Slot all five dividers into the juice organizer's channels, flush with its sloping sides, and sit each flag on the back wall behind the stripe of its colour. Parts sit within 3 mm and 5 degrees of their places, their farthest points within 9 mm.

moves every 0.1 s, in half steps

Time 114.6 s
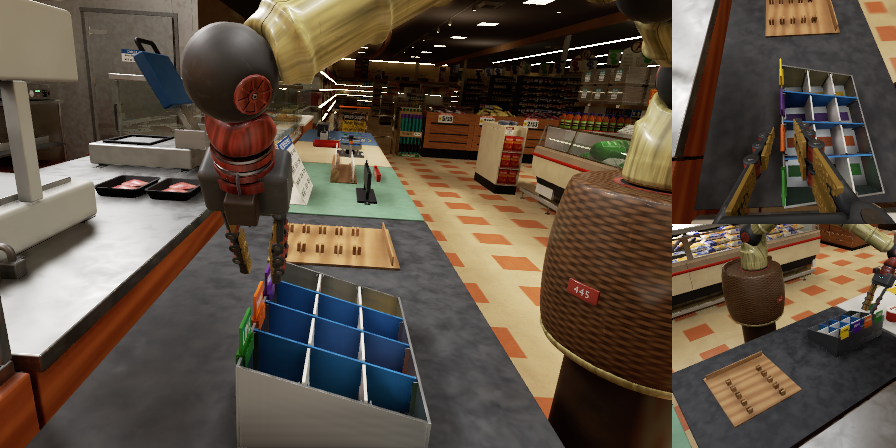C517 R482554383502585553600499498035e566450392

R565424523500502500535
R568446523
R552468520
R533482514500500497500
R515496508
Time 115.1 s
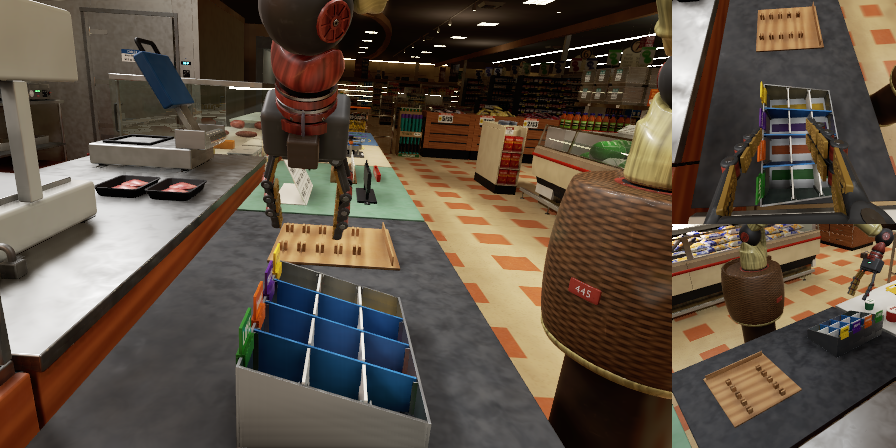C517 R497541388502585553600499497070e576431396

R504498504
hold
hold
hold
hold
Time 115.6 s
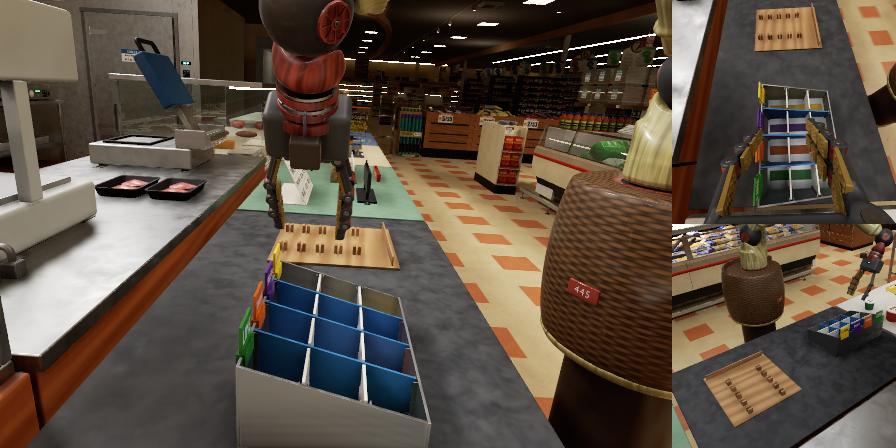C517 R497541388503585553600498497070e576430396

R503496503
hold
hold
R502496504
hold
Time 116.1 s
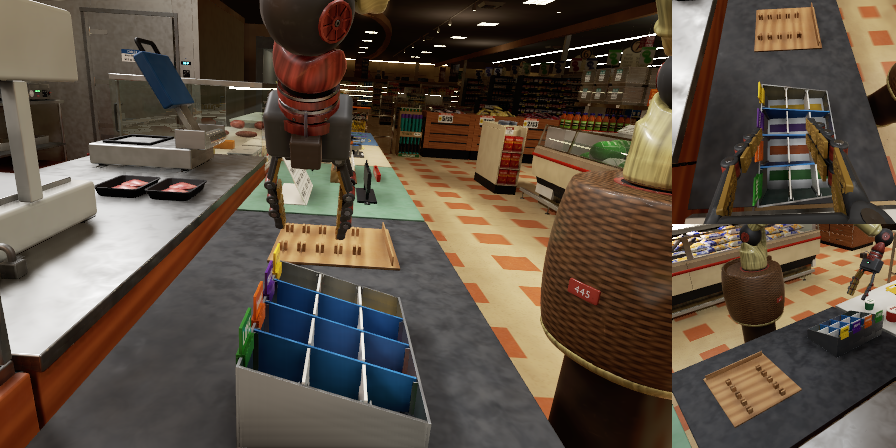C517 R497541388503585553600498497070e577430396

hold
hold
hold
hold
hold
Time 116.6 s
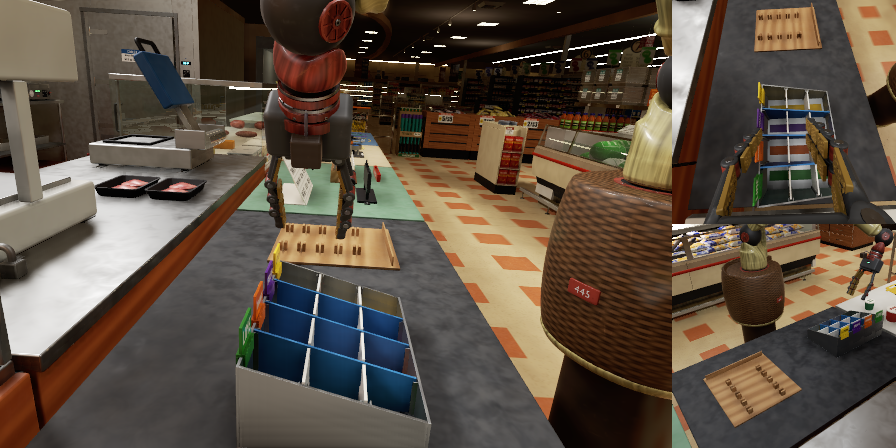C517 R497541388503585553600498497070e577430396

done
